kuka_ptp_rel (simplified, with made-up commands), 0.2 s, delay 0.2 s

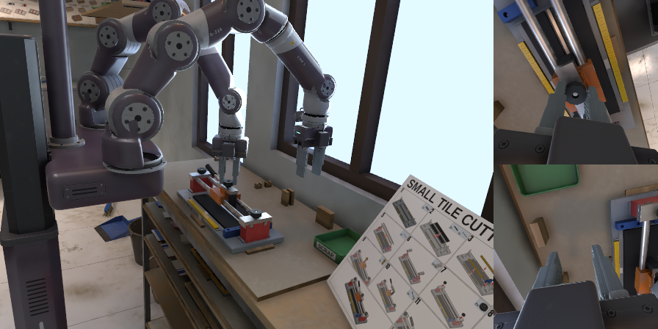R joints 6 30 19 83 0 48 85, 509 -234 194, 0 0 -100, -100 1 0, 42. L joints -44 23 31 91 0 34 -81, 346 -85 138, 0 0 -100, -82 57 0, 27. Torso joints 753. Base. Camera -117 -946 497, 49 82 -30, 86 -50 6

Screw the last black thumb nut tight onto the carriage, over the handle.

L: PTP_REL {A1 0.08, A2 0.19, A3 -0.13, A4 -0.17, A5 0.30, A6 0.37, A7 -23.75}
L: GRIP(0.0)
